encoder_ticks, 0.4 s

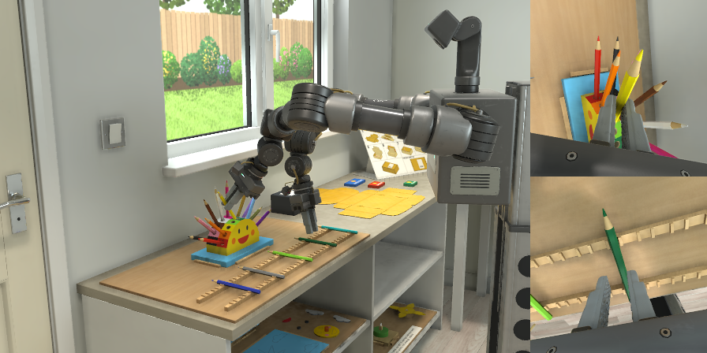R joints 95 17 -116 94 -62 17 12, 486 -124 68, -22 11 -97, -42 -91 -1, 22. L joints 103 9 -113 82 -57 -21 34, 709 73 194, 63 -5 -78, 60 -61 52, 9. Torso joints 675. Base. Camera 284 1664 614, 19 -96 -20, -98 -19 -2
3134,2245,729,3119,1343,2243,2180,22,3218,2150,763,2980,1403,1808,2430,9,675,0,0,2048

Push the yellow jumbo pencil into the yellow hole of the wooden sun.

3134,2243,723,3116,1339,2256,2156,22,3214,2095,705,2884,1455,1837,2230,0,674,0,0,2048
